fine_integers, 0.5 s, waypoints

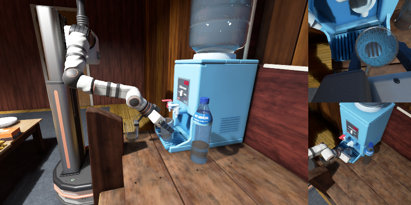R 471 -405 690, 72 10 -69, 13 -99 0, 63. Camera 279 -1022 982, 21 94 -27, 98 -21 1
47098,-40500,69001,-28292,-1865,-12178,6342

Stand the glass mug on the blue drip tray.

51479,-40234,68075,-28329,-1870,-12192,5380
